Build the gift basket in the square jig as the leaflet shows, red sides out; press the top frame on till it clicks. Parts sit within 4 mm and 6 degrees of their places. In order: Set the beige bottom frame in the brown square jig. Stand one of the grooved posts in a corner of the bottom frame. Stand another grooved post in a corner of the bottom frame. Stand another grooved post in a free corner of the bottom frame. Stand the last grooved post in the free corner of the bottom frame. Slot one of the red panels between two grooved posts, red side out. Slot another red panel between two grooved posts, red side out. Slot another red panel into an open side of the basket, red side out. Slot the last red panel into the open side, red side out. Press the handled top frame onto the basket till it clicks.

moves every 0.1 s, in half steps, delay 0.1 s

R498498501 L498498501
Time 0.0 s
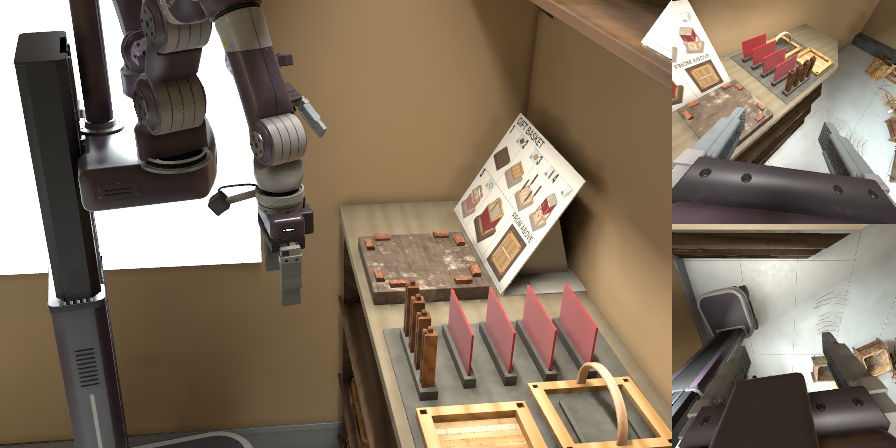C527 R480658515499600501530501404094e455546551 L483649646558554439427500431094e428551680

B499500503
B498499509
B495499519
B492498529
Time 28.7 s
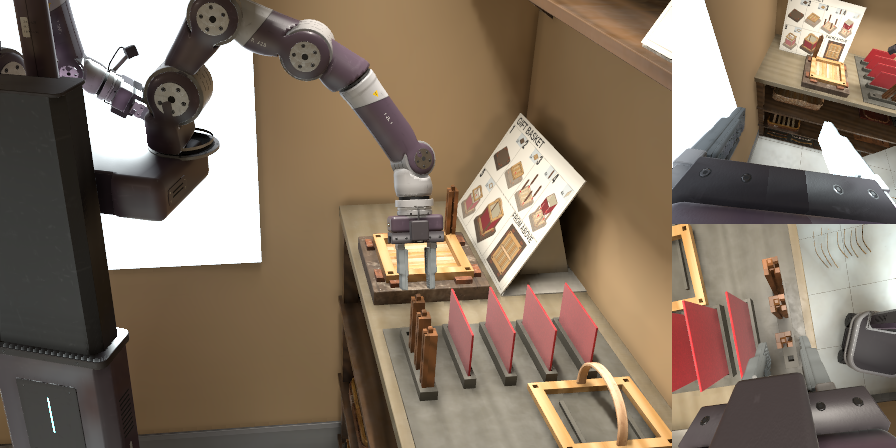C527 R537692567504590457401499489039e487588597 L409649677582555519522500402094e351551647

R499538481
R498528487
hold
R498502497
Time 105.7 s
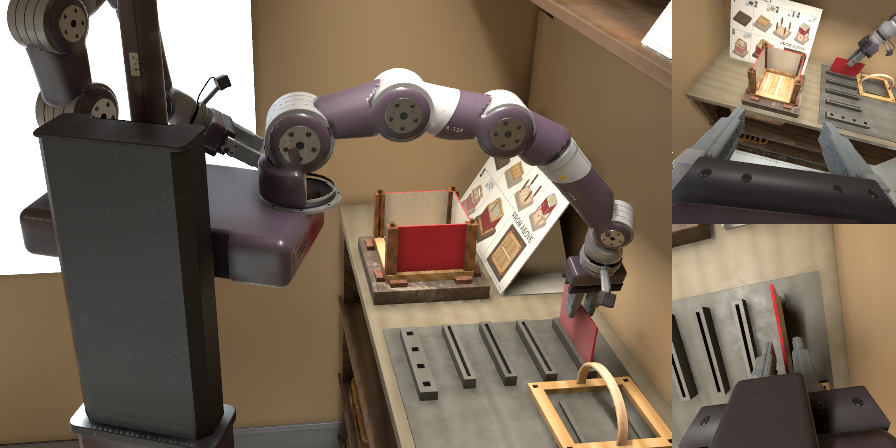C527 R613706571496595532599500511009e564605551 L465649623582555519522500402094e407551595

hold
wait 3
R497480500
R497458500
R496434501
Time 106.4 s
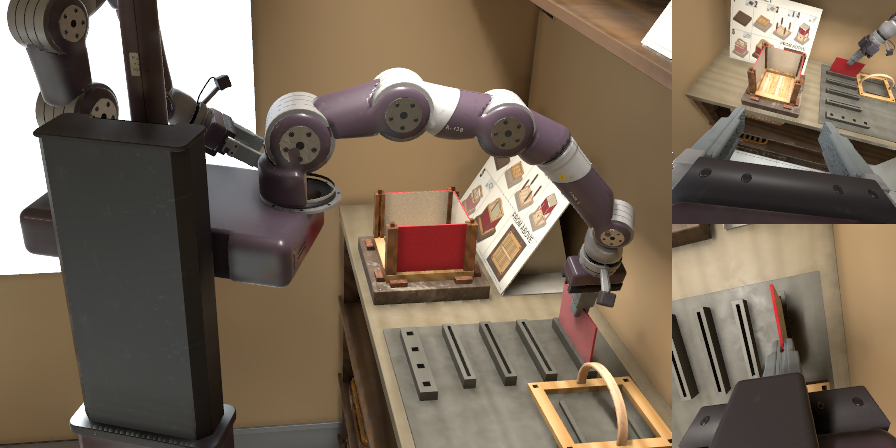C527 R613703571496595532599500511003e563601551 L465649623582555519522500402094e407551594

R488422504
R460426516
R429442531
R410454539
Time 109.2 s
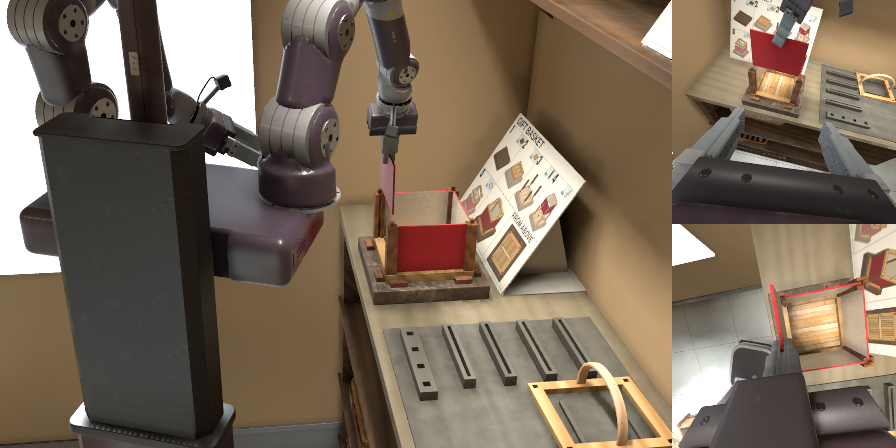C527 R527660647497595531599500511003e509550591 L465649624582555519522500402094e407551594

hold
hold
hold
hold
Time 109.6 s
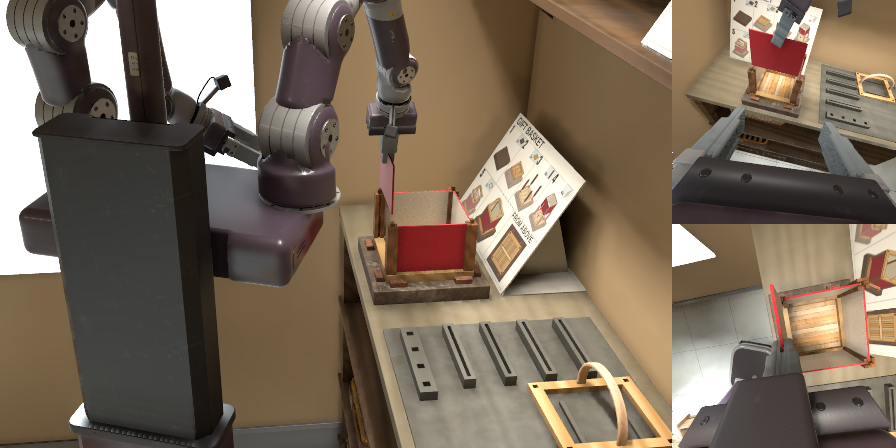C527 R527660647497595532599500511003e509550591 L465649623582555519522500402094e407551594

R499498496
hold
R499498496
hold
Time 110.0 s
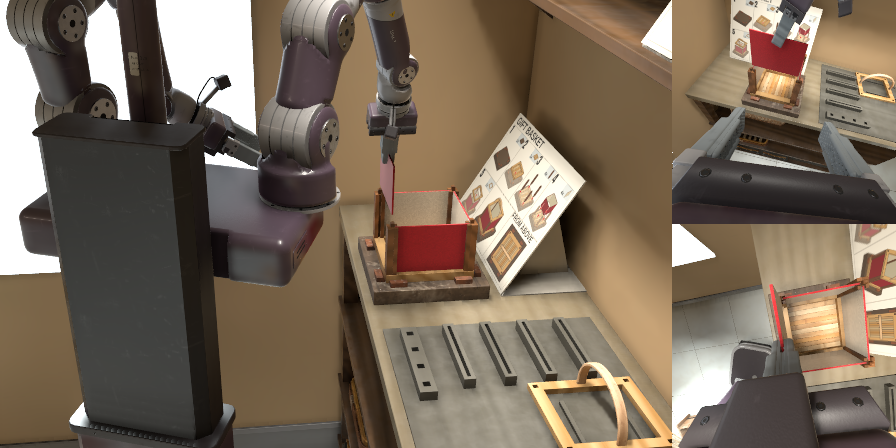C527 R527660646497595532599500511003e509550591 L465649623582555519522500402094e407551594

hold
hold
R498502497
R498508497
R499510496
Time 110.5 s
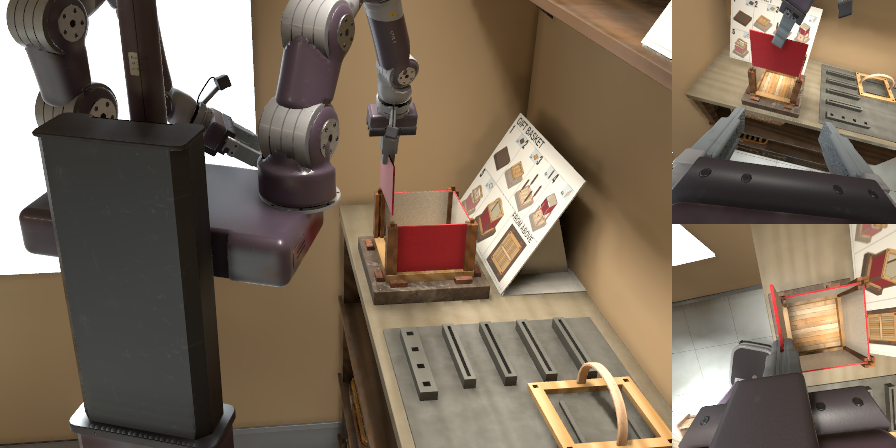C527 R527661646497595532599500511003e509550591 L465649623582555519522500402094e407551594

R499510496
R498510497
R499508498
R499508498
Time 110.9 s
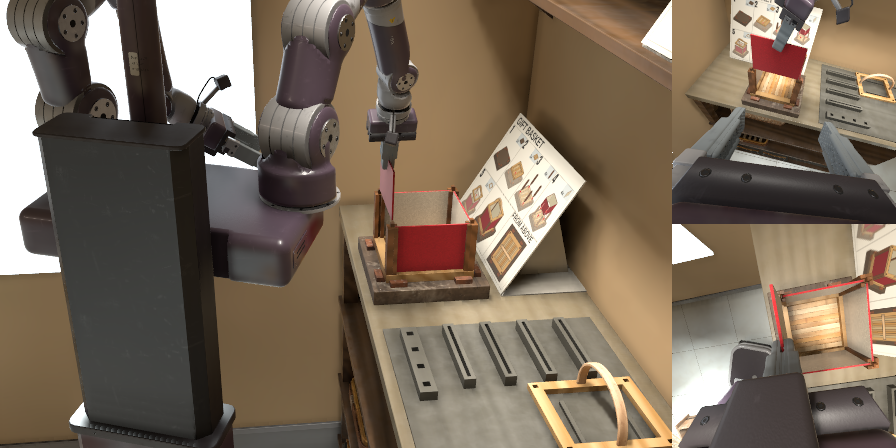C527 R527664646497595532599500511003e510552592 L465649623582555519522500402094e407551594

R498510497
R498510497
R499508498
R499508498
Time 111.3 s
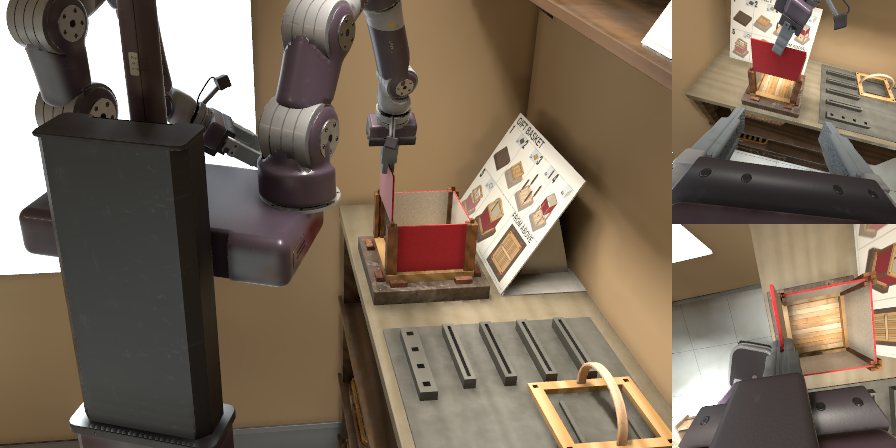C527 R527666646497595532599500511003e510554593 L465649623582555519522500402094e407551594

R499510498
R499510498
hold
R498500497
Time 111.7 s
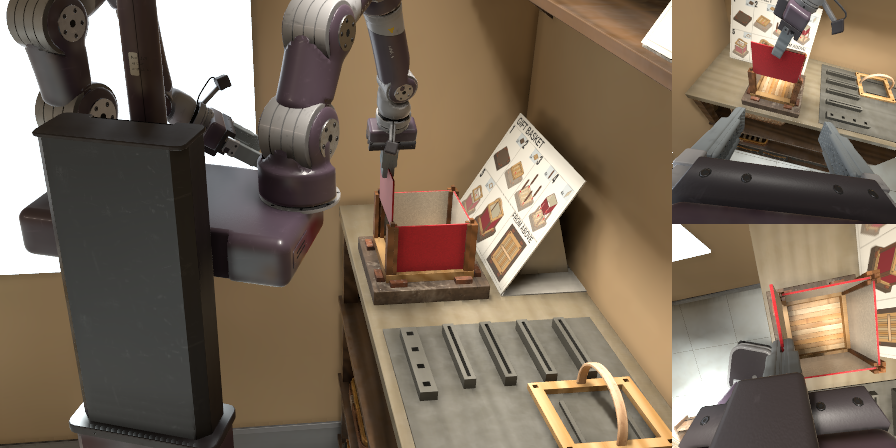C527 R527668646496595532599500511003e511555594 L465649623582555519522500402094e407551594

hold
hold
R499516498
R499534498
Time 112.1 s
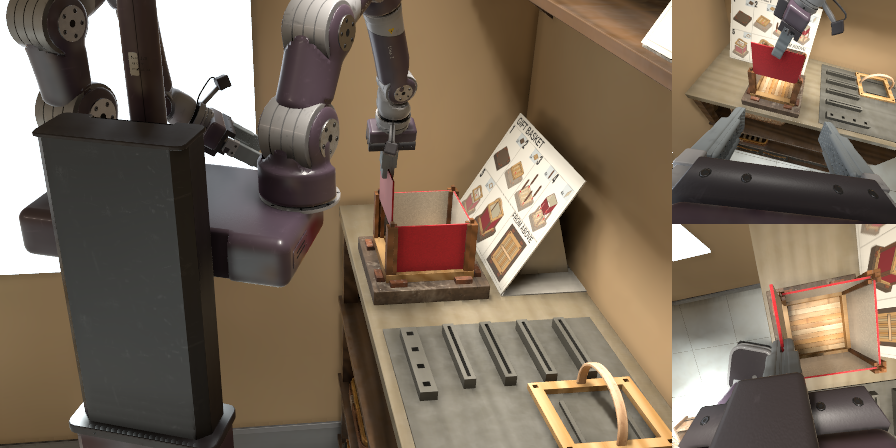C527 R527670646497595532599500511003e511556594 L465649623582555519522500402094e407551594

R499548498e511538519
R499550498e512540521
R499552498
R498552497
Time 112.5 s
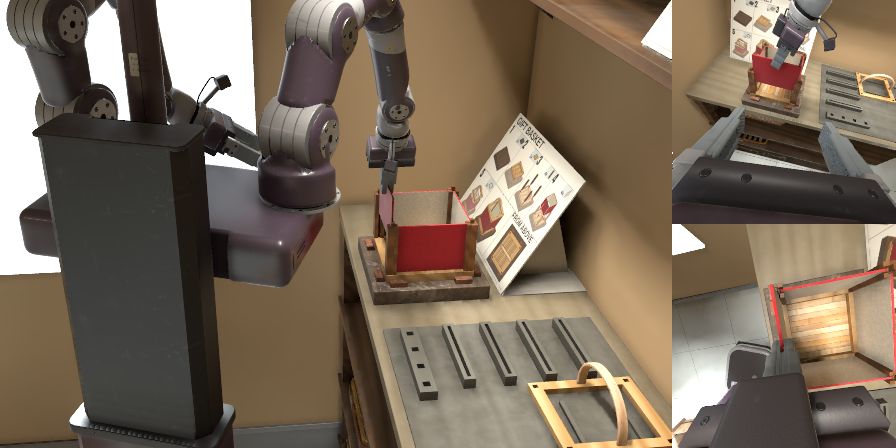C527 R527679646496595532599500511003e513562597 L465649624582555519522500402094e407551594

R499552498
R499550498500500500500
R499544498
R499534498
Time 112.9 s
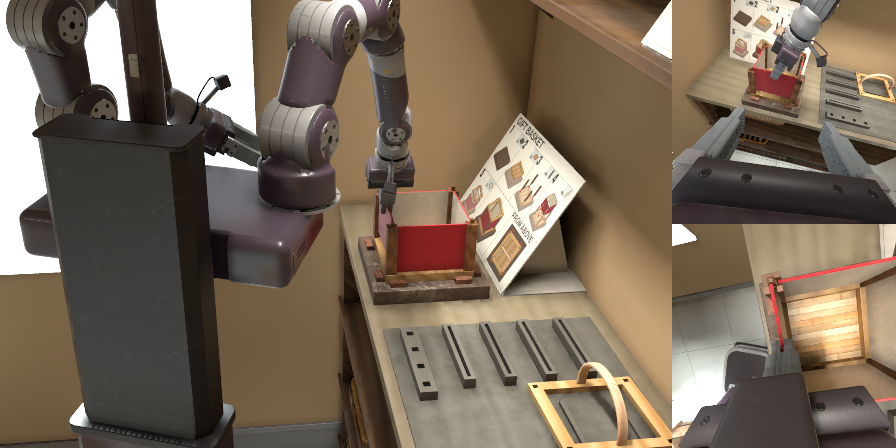C527 R527690646496595531599500511003e514572600 L465649623582555519522500402094e407551594

R499518498
hold
hold
hold
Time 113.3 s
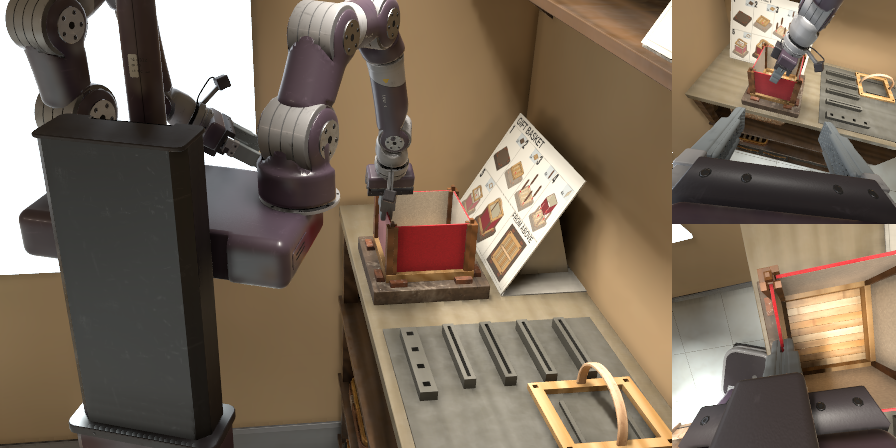C527 R527693646496595532599500511003e514576600 L465649623582555519522500402094e407551594

R500498500
hold
hold
hold
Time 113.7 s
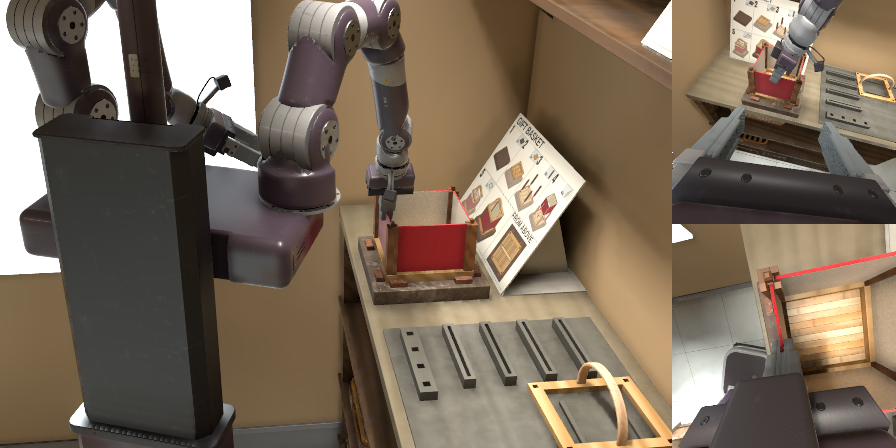C527 R527693646496595532599500511003e514576600 L465649623582555519522500402094e407551594

R499500498500500500523
hold
hold
hold
R498496497
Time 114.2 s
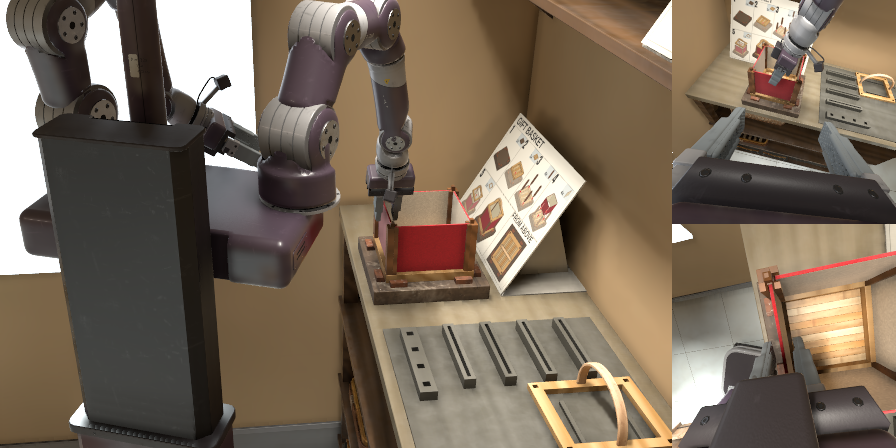C527 R527694646496595532599500511026e514577600 L465649623582555519522500402094e407551594

R499476488
R502454479500502500504
R518446460500518500500
R537452439503538500504
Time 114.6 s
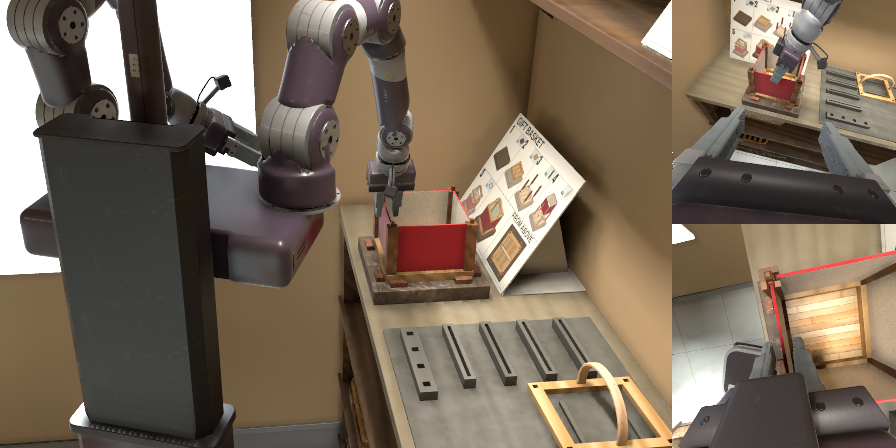C527 R528689645496595532599500511030e514572598 L465649623582555519522500402094e407551594

R554464427503552500500
R560474423503560500504
R563484420502562499500
R564490417502564499503
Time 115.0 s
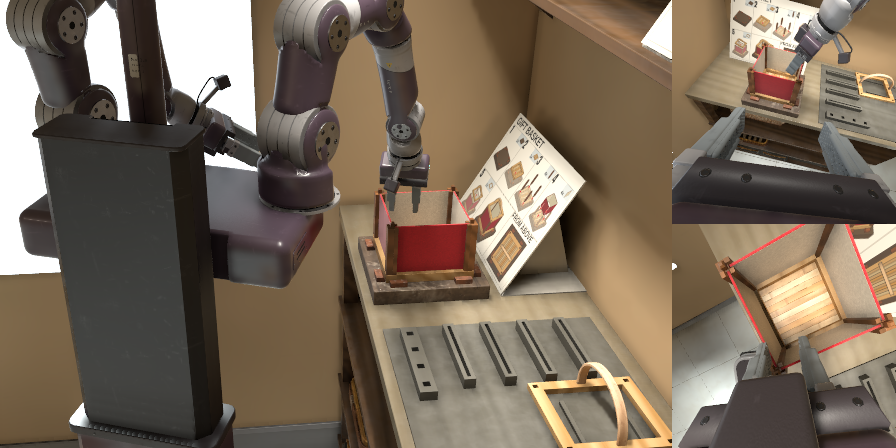C527 R539681629509594533596501473038e514565583 L465649623582555519522500402094e407551594

R562494419502564499500
R564498417500564497503
R564502417500564497500
R562506419502564496500
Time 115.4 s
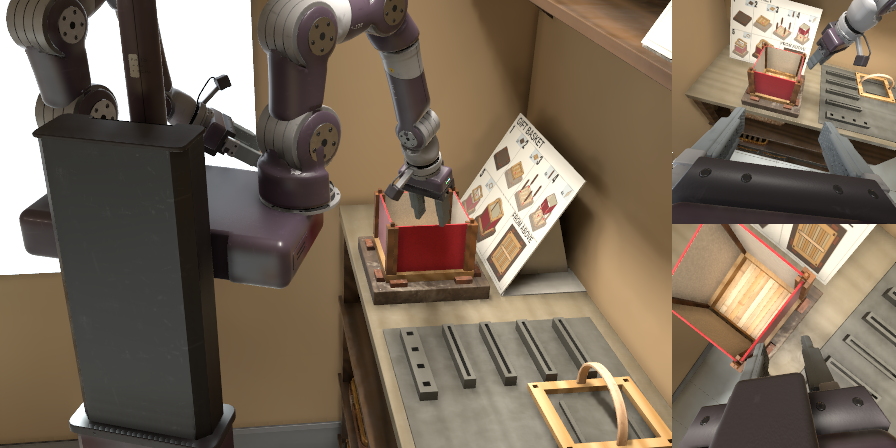C527 R551680615522593528579501438044e514565575 L465649623582555519522500402094e407551594

R563510416502566496500
R563510416500564497500
R563512416500564497500
R561514417499564496500
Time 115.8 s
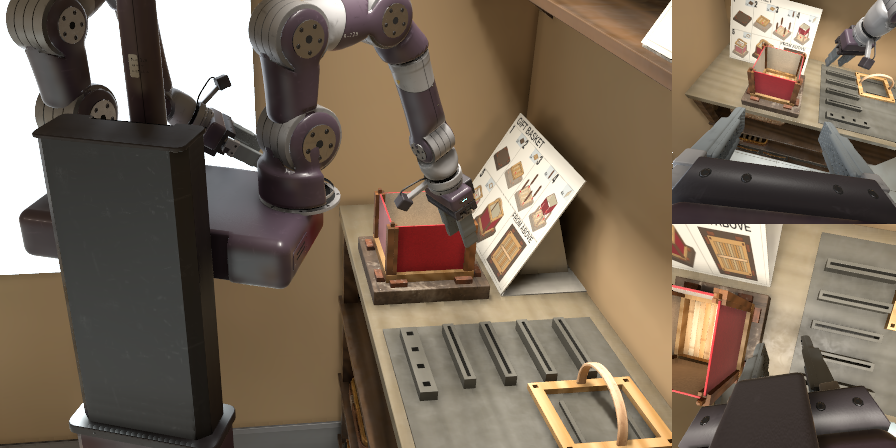C527 R565682596535593515539501408044e517568568 L465649623582555519522500402094e407551594

R560516415499564496500e520526483 Le501500502
R560516415499564496500e526528484 Le502500503
R559516414499566496500
R557516415498566497500
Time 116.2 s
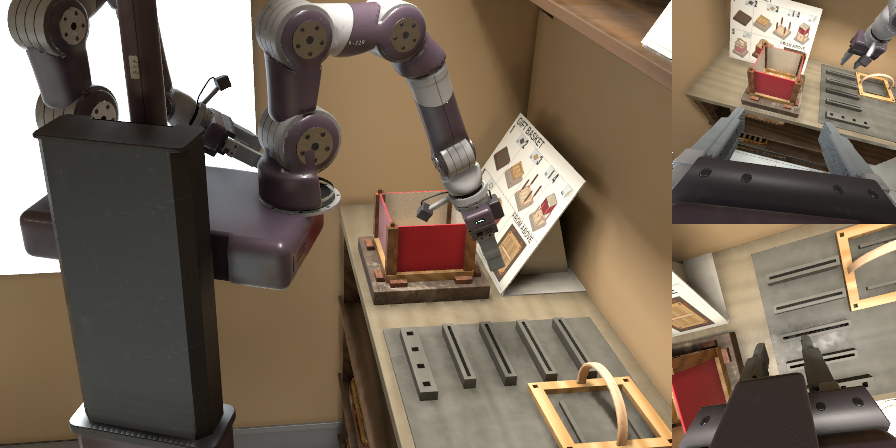C527 R578686579540592498495501400044e523573564 L465649623582555519522500402094e407551594

R557516415497564495500
R557516415497564495500
R556516416497564495500
R553516416498564497500
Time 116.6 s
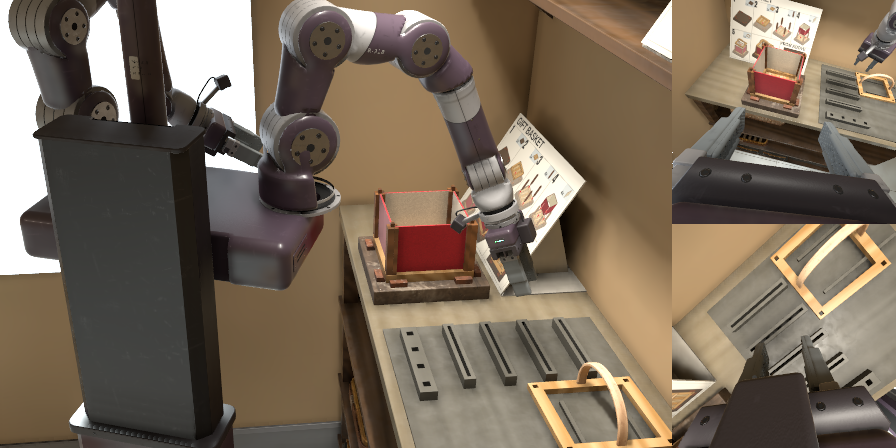C527 R588689563537591481456500410044e531577563 L465649623582555519522500402094e407551594

R553516416498564497500
R553516416498564497500
R551518417496564498500
R550518418495564496500
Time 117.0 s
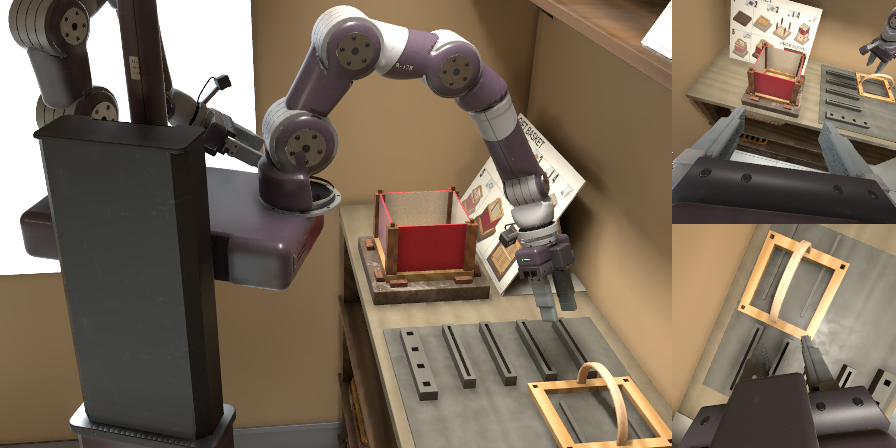C527 R599693546526590465421499438044e544585559 L465649623582555519522500402094e407551594

R547516425495560496500
R543514433496554498500
R532510448499542498500
R520506466499526498500
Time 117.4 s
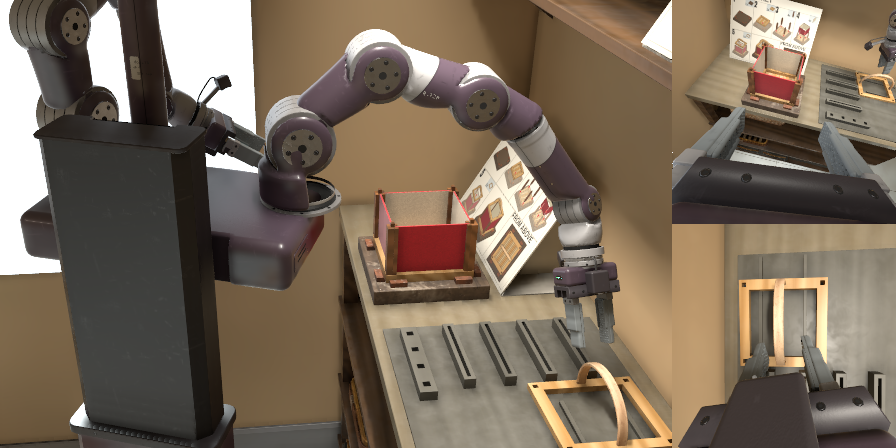C527 R609697531510589455403499476044e554596553 L465649623582555519522500402094e407551594

R509502481499514498500
hold
hold
hold
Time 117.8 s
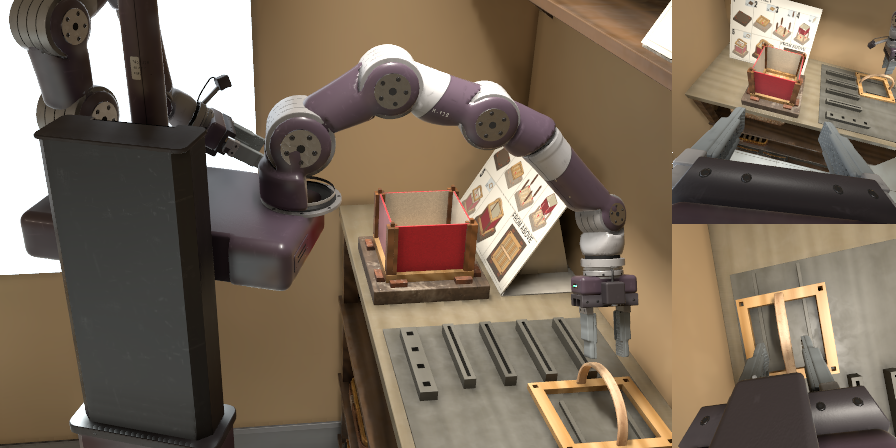C527 R612698526504588454401499489044e557601551 L465649623582555519522500402094e407551595

hold
hold
R497498500
R496498501
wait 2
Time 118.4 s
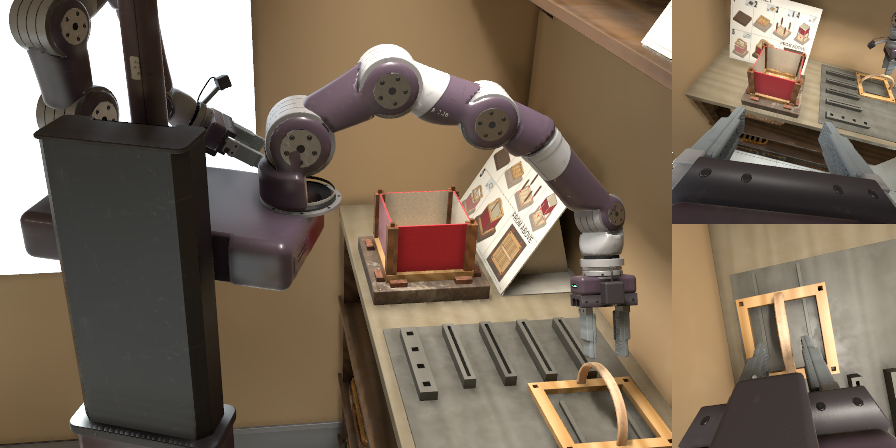C527 R612698526504588453401499489044e557601551 L465649623582555519522500402094e407551594

hold
R499512491
R500526483
R500536476
R501536477499500498500
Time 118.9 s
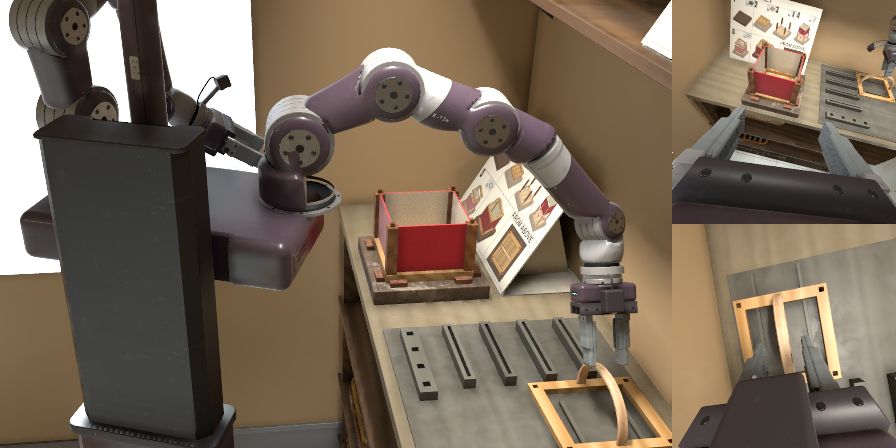C527 R612702524504588453401499489044e558603550 L465649623582555519522500402094e407551594

R500532483
R498524487
R499512491e491524494 Le501500502
hold
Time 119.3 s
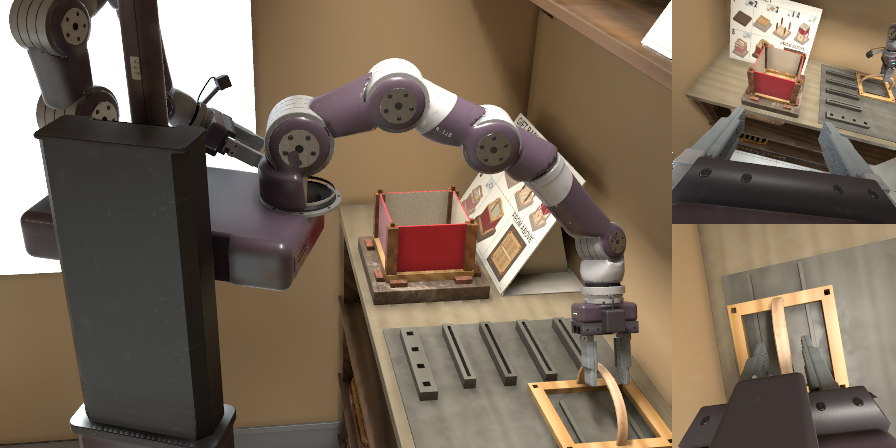C527 R612708521504588453401499489044e559610548 L465649623582555519522500402094e407551594

hold
R498496501500500500460
R498498501500500500460
R497498500500500500465
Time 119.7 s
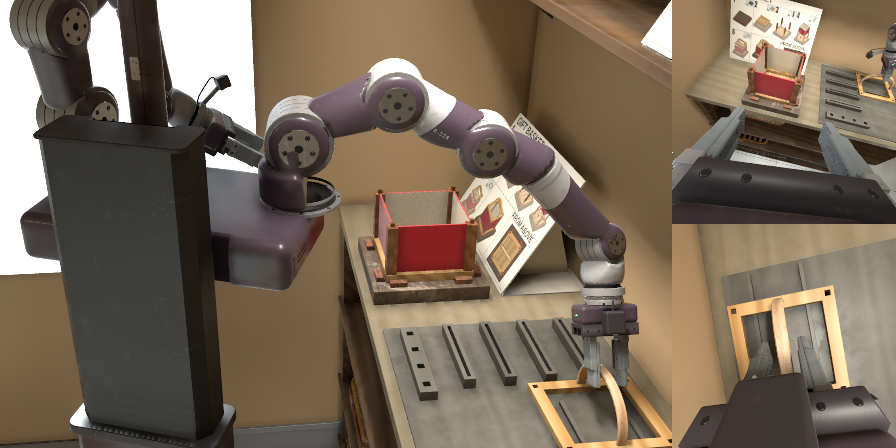C527 R612708520504588453401499489020e557612548 L465649623582555519522500402094e407551595

hold
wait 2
R497480500
R496458501
R496432505500496500500
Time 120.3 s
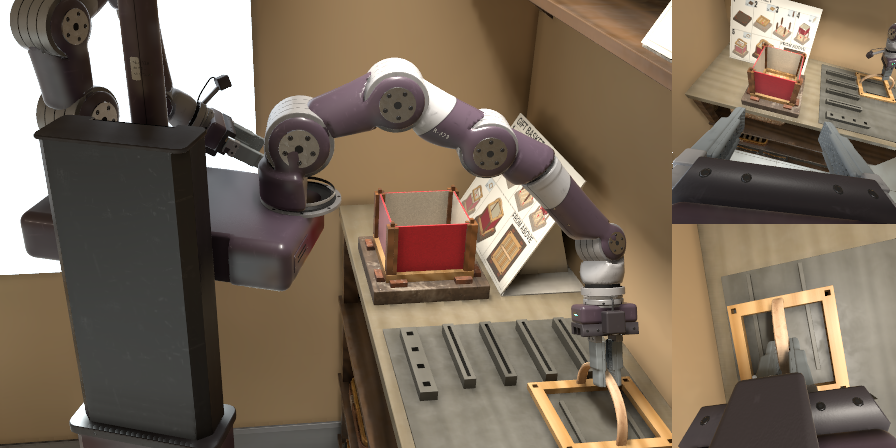C527 R612708520504588453401499489016e557611548 L465649623582555519522500402094e407551595

R490420514500490500500
R482422540500472500500
R470432565500452500500
R460442582501442502500
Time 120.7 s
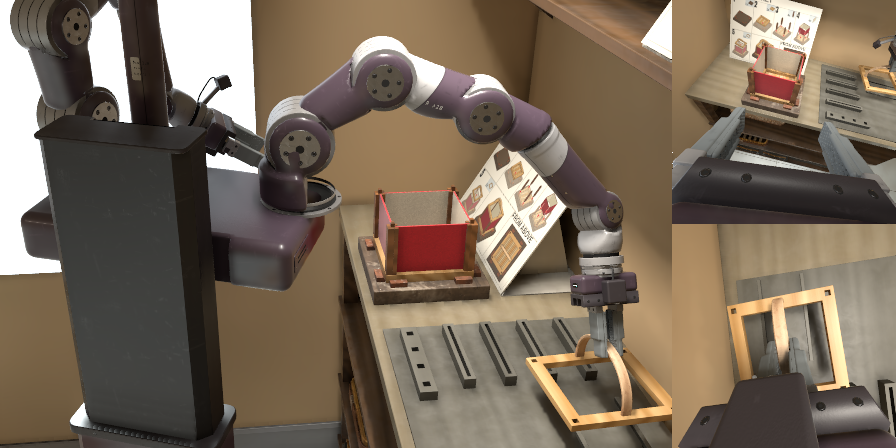C527 R611693524509588454402500479016e554595550 L465649623582555519522500402094e407551595

R458448586501440502500
R458452586501440502500
R458456586501440502500
R458458589501438502500
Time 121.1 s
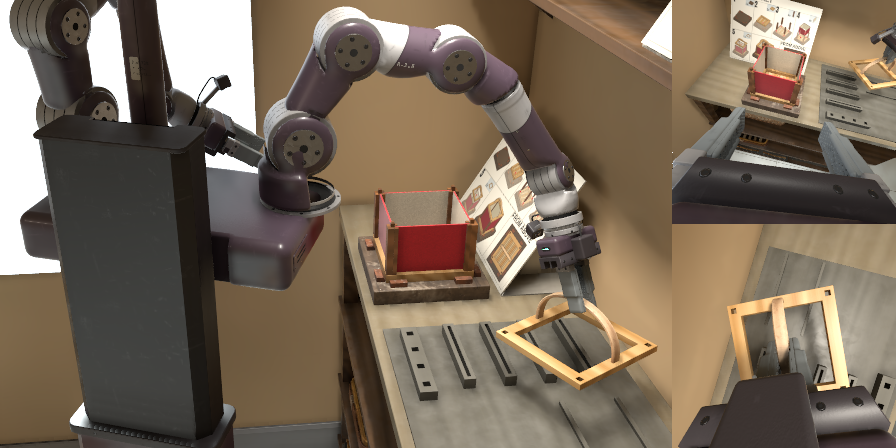C527 R603683542528588462419500441016e542579557 L465649623582555519522500402094e407551595

R458462589501438502500
R458464589501438502500
R455466589501438502500
R456468590501438502500
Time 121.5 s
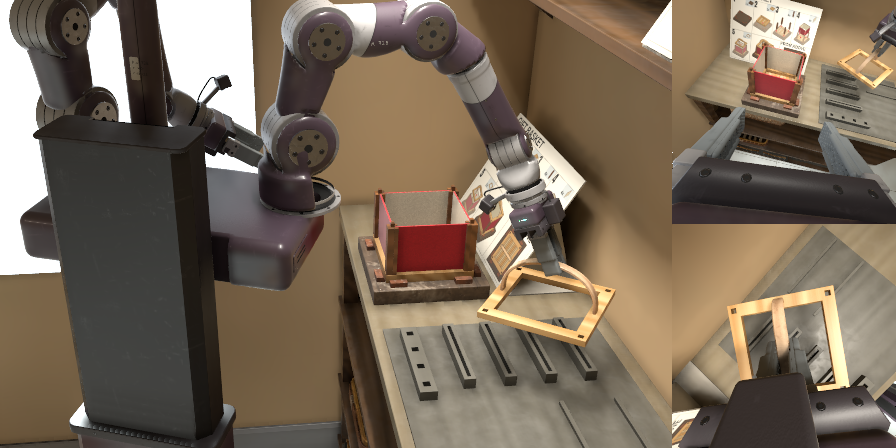C527 R594674562542589480458500409016e528566562 L465649623582555519522500402094e407551595

R455470591501438502500
R453470590501438502500e464470511
R453470590501438502500e469470512
R452470591500438500500 Le498500497
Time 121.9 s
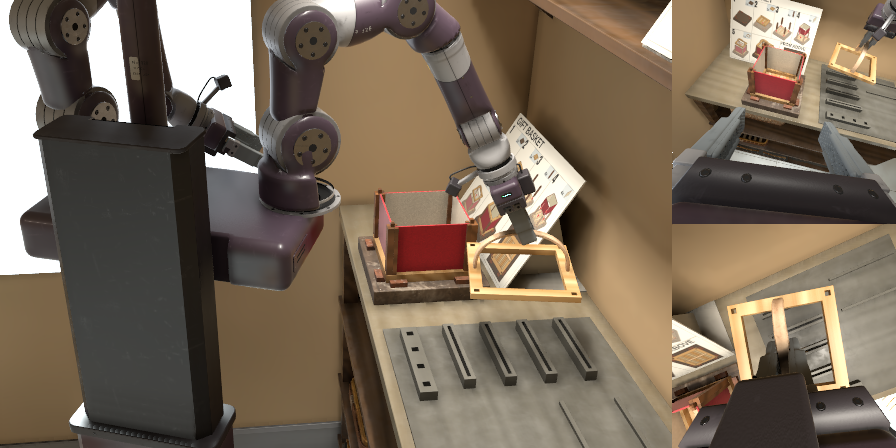C527 R585668581545589500501500400016e521560564 L465649623582555519522500402094e408551595

R452470591500438500500
R452474591501438502500
R450476592500438503500
R449478590498436501500
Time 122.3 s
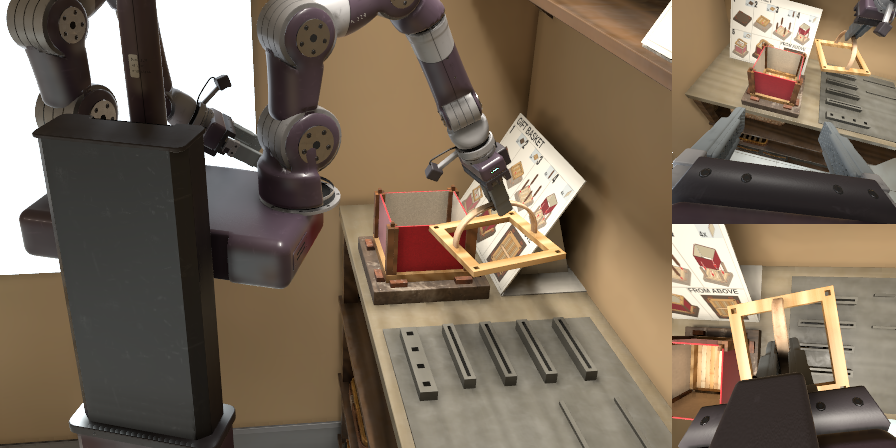C527 R577663597541590517538500407016e519555567 L465649623582555519522500402094e407551594

R449480590500436500500
R448484589501438502500
R448488589501438502500
R447492587501436502500
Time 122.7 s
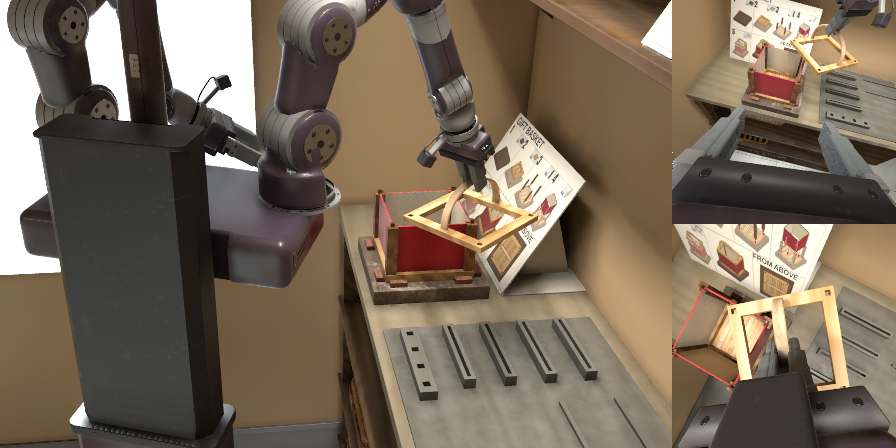C527 R568660616530590532574499433016e521548575 L465649623582555519522500402094e407551594

R447496587500436500500
R446502586500438500500
R447504584500440500500
R450504578500444500500
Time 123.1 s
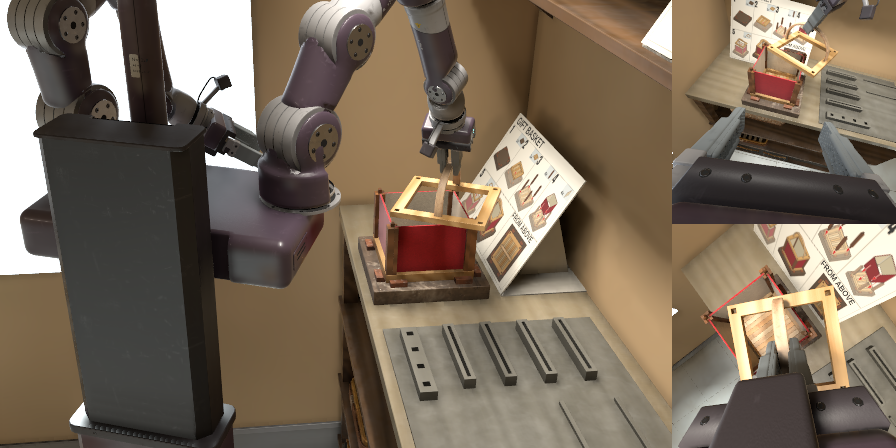C527 R557660634512590541596500472016e523549584 L465649623582555519522500402094e407551594

R457504567500450500500
R469502549500462500500
R479500530500476500500
R489498513
